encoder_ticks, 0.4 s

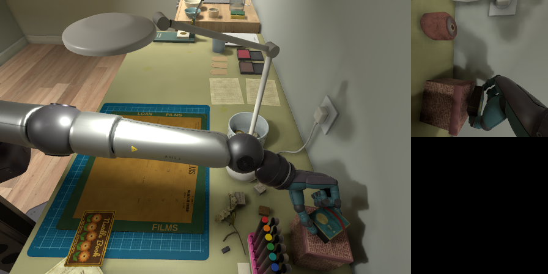R joints 51 83 44 16 -65 24 -38, 663 -654 886, -1 -79 -62, 99 -7 7, 39, tips 14 10 124, 15 84 125, 6 45 63, -10 43 56, -22 42 51. Torso joints 584. Camera 334 -672 1350, 40 56 -73, 82 -56 2
2624,2988,2552,2230,1313,2322,1611,39,14,10,124,15,84,125,6,45,63,-10,43,56,-22,42,51,584

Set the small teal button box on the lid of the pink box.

2623,2990,2550,2230,1313,2318,1615,23,14,22,123,16,73,125,6,45,63,-10,43,56,-21,41,51,584
